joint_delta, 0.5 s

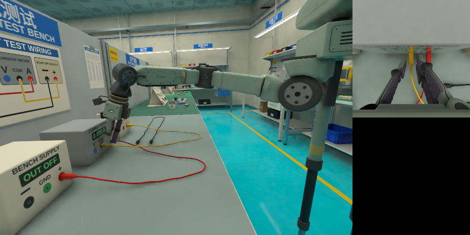R joints 29 100 -89 85 -94 77 42, 868 157 64, 34 9 -93, 25 -97 0, 24. Torso joints 591. Base. Camera 441 621 265, 32 -92 -22, -95 -31 -5

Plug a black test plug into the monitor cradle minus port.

R560499544540551502323500 B500500500
